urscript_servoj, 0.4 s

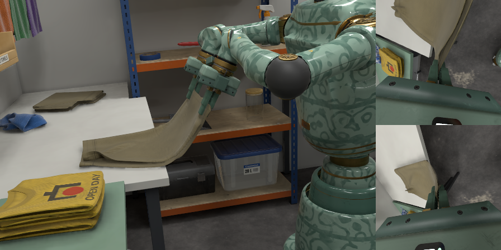R joints 98 35 -82 122 100 -116 32, 514 -114 929, 46 0 -89, -89 -1 -46, 5. L joints 95 33 -78 123 101 -122 37, 511 104 934, 48 0 -88, -88 -1 -48, 5. Torso joints 226. Base. Camera 693 1164 1243, -12 -94 -31, -99 15 -8
servoj([1.7065, 0.6143, -1.4356, 2.1372, 1.7368, -2.0176, 0.5585]) # right
rq_move(243) # right
servoj([1.6530, 0.5723, -1.3685, 2.1429, 1.7571, -2.1257, 0.6463]) # left
rq_move(244) # left
set_torso([0.226])
set_base([0.000, 0.000, 0.0000])

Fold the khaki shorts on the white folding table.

servoj([1.7166, 0.6190, -1.4364, 2.1483, 1.7626, -2.0194, 0.5697]) # right
rq_move(255) # right
servoj([1.6692, 0.5716, -1.3776, 2.1551, 1.7856, -2.1345, 0.6680]) # left
rq_move(246) # left
set_base([0.000, 0.000, 0.0001])
